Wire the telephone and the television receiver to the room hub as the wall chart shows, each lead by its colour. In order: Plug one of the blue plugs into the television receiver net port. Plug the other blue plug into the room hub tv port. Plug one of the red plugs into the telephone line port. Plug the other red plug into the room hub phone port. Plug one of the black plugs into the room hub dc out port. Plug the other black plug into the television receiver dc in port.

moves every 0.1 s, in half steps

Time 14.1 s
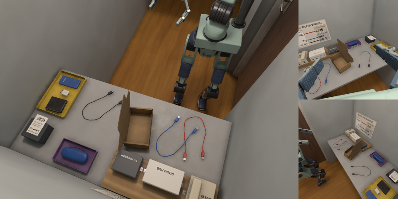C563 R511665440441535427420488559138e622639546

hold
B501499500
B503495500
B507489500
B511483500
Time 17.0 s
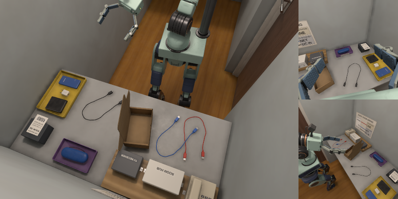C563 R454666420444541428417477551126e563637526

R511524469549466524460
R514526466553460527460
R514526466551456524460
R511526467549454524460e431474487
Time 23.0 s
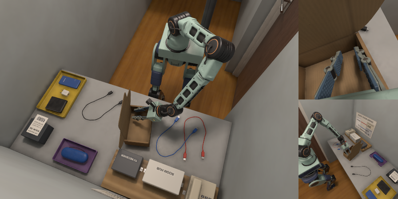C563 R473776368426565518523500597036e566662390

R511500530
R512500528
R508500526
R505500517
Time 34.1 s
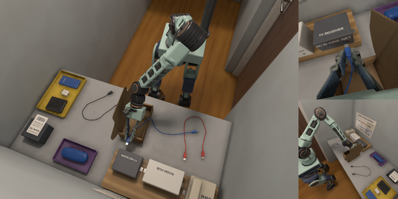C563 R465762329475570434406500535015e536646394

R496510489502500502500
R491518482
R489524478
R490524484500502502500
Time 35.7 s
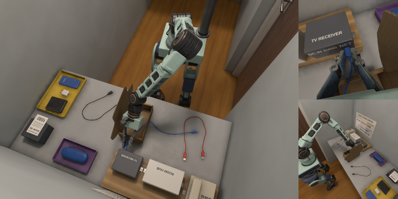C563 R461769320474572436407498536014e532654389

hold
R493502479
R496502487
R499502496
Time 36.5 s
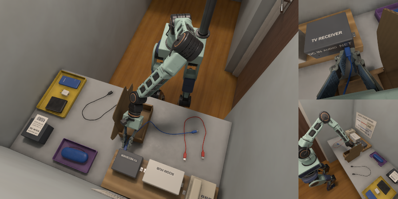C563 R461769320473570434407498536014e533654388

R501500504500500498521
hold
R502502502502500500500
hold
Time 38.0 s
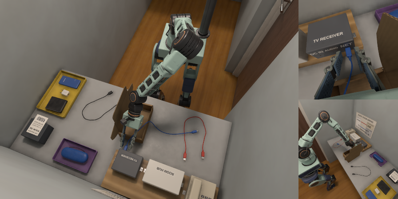C563 R462768320473571435407498536036e533651390

R531448507520466503500e481438544
R551450510525454506500e482438548
R570464515527446506500e496454538
R590480520528440504500e512470526
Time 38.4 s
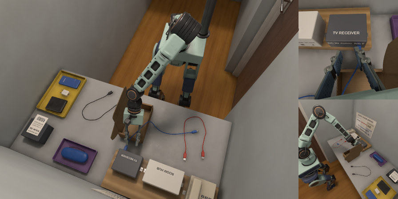C563 R472757322491581442400491503036e530639399

R603492524528436502500e522484514
R609498527524432500500e525494506
R615500528523430498500
R615502526517432495500
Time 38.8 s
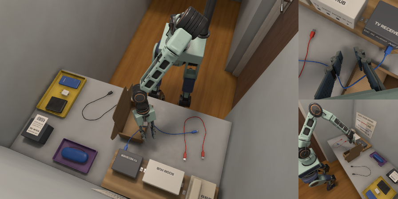C563 R495756328515590459412494454036e535637401

R617502527513430492500
R617500527510428487500
R617500527506428485500
R611504526503430480500
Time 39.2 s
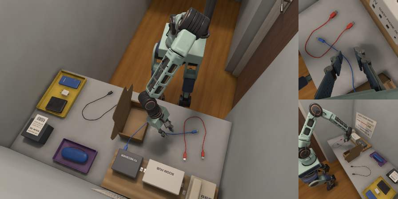C563 R521756333538591481447504415036e537638401

R603510524501432478500
R590522520498432473500e490546460
R570534515494436473500
R549550512493440470500
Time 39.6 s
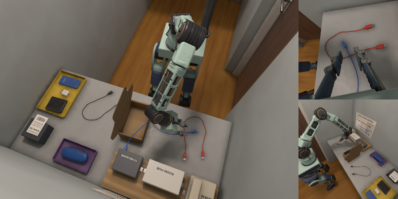C563 R539759337555583502490508401036e535647393

R531558509493446470500
R514554504494460475500
R506540501495474481500
R500520502497488491500
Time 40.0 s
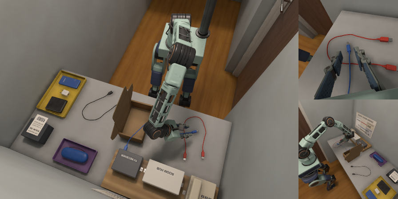C563 R545771339566572521528502404036e527664383

R498506500498498498500
hold
R500500500
R502500500
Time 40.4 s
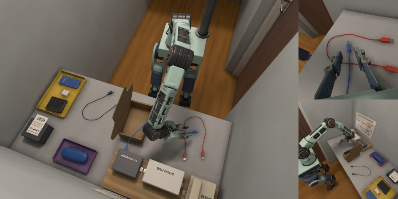C563 R544773339568570522531500405036e526665383

R506506501501502496500
R510516504502504490500
R517530507505508481500
R525542510508510473500
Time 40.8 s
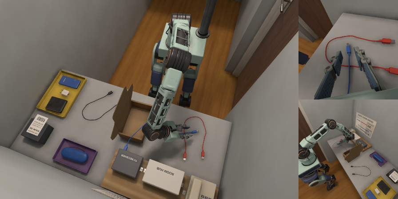C563 R547776340574564521528500404036e523670382

R527546510508510473500
R525538508505508479500
R519530507502506486500
R515522504
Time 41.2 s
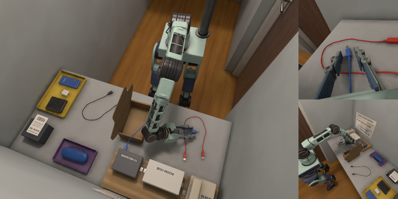C563 R552785342584550519522500402036e518682380

R510516502
R508510501
hold
R502504500500500502464
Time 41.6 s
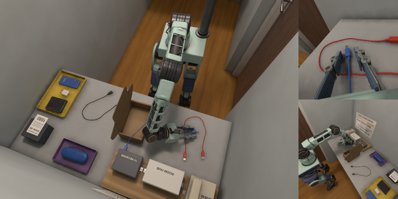C563 R554786342585550519522500402036e518683379

hold
R502504500500500500500
hold
R500504498
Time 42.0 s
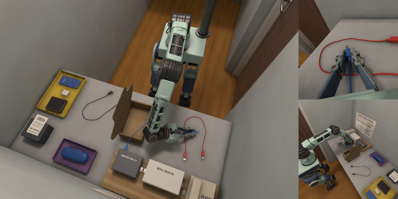C563 R554787343585550519522501402013e518683379

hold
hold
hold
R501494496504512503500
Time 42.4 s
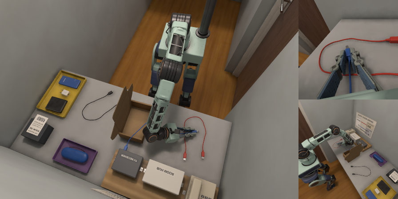C563 R554787343585550519522500402012e518683379

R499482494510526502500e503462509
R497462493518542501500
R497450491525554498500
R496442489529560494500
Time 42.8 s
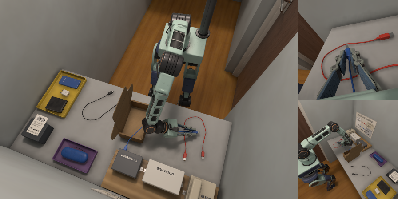C563 R554780341587549499492513401013e517671383

R498442488530562491500
R498444488528560486500e497432532
R496444489527560482500e497440532
R494444487526558476500
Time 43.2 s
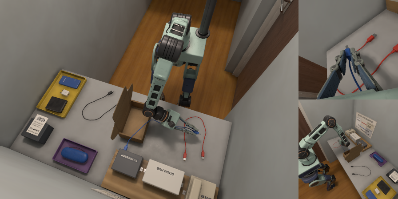C563 R553767338584545468451536421013e516656390

R494446487525558472500
R489456478523556469500
R486466472521554467500
R478480460518554462500
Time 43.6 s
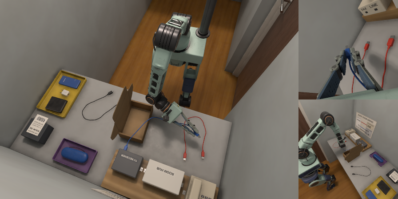C563 R551757334572535441434561455012e513648396

R473490453517552458500
R470498449513552455500e480532485
R468502444511550453500e483538481
R468504444508546451500
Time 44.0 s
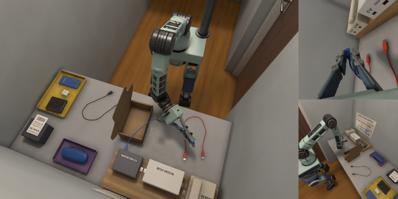C563 R545756324556523421444581484012e508654393

R466504444504546448500
R466504446502544450500
R468508448500540449500
R471520455497532457500
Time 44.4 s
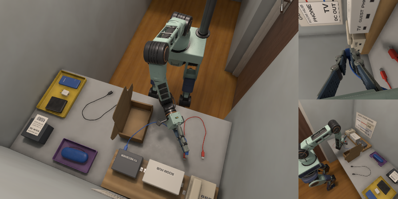C563 R538758311530507405482598502013e501666389

R475536466497524467500
R483554477497514479500e495576479
R488564488500506490500
R495556495
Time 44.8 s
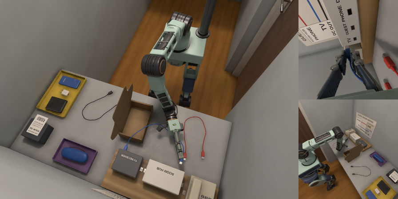C563 R534769305519501402499600501013e499683385

R496540499
R498522500
hold
hold
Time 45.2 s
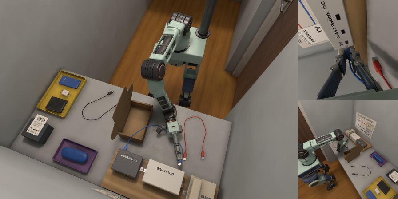C563 R533774305519502402500600501013e499688385

hold
R501500494
R501500484
R500500474
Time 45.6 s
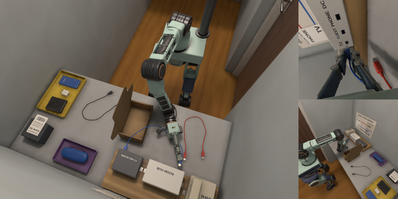C563 R533774303519502402499600502013e499688385

R499500469
R496500471
R494500477
R493500479
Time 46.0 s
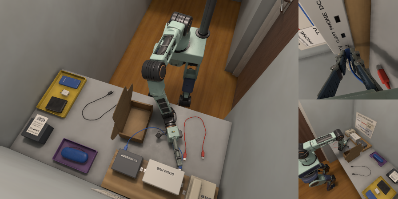C563 R533775298519502402499600502013e499689384

R491498478
R492498476
R490498472500502500500e511500496
R492498472e511500496
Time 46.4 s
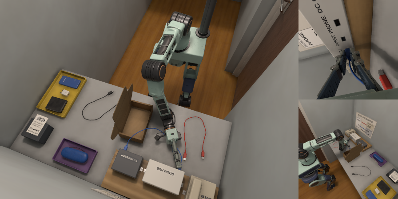C563 R531775295520502402500600502012e500689384

R491498470
hold
hold
R495498479
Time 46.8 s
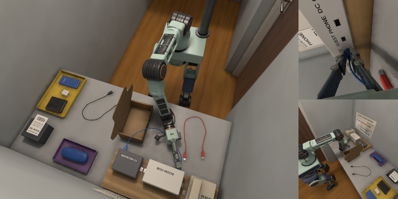C563 R531774295520502402500600502012e500689384

R498498488
R500500498
R503500505
R503500507
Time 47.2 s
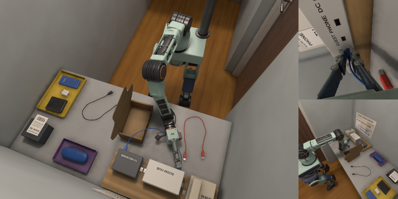C563 R532774295518502402499600502012e500689384

hold
hold
R500498502
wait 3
R500500500
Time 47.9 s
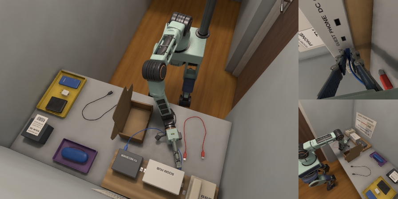C563 R532774295519502402499600502012e500689384

hold
hold
hold
R500500500500500500523
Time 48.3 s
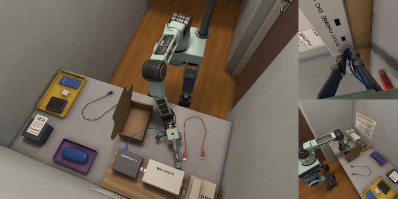C563 R532774295519502402499600502012e500689384

hold
hold
hold
hold
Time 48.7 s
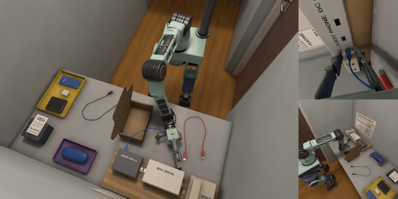C563 R532774295519502402499600502036e500689384

hold
R497500504
R489500519
R479494533
R478476535
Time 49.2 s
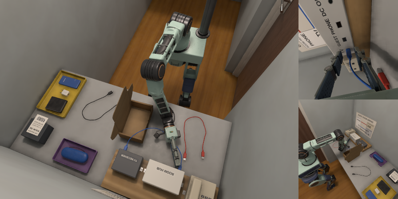C563 R529774299518502402499600502036e498688385

R483456530
R490438525e493438517
R497428522e499430520
R500444514e501446516
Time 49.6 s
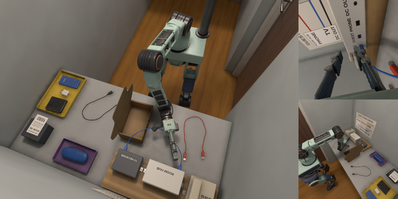C563 R527761305518502402499600502036e496675389

R499466508
R499484504
hold
hold
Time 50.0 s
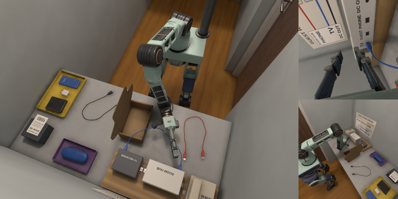C563 R526757306518502402499600502036e496670391

hold
R506502501505496505500
R510502504512490512500
R517502507521484520500
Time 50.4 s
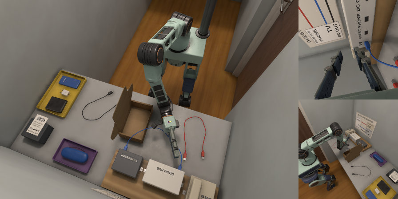C563 R528757306522507403495600506036e497667392

R523504508529480523500
R525504510530476525500
R524504512530474527500
R524504512530472527500
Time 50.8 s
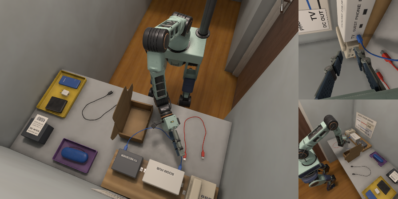C563 R533758309534533412474593525036e503651397

R524504512530470525500
R524504514531468523500
R524504514531468523500
R526506514529466523500e520476513
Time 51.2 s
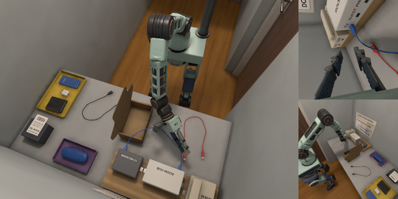C563 R538759312545558432451580535036e507642403

R528508517528466525500
R531512521528472527500
R539512524526476530500
R548516528523478534500
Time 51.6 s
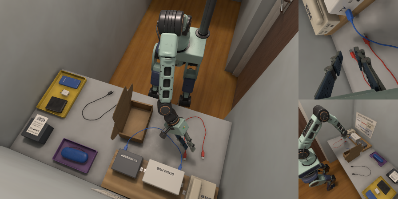C563 R543760315545576453431563536036e519638403

R550518528516482537500
R550520528508486538500
R549522526498490536500
R543524521485492532500
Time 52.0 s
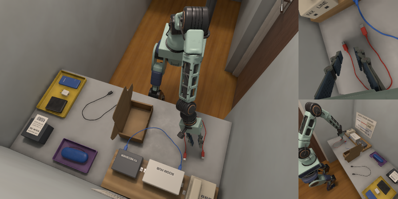C563 R555764321524590464412536530036e540635404

R536528518475494528500
R522526516474496524500
R516520513475496520500e420518479
R517514507473498518500e433530473
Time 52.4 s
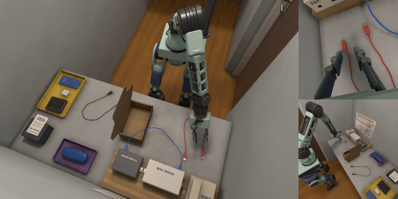C563 R561769324510586450405524522036e532636403

R523518506467498519500e471542463
R527526510464496525500e513554454
R529524509463498527500
R527524510465500527500
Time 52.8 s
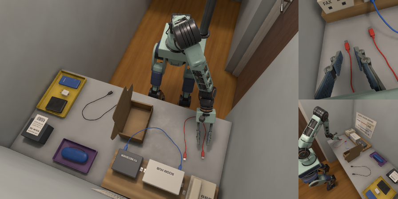C563 R567774327497570428401510514036e533646394

R517518509472500522500
R509510506481500515500
R504504503
hold
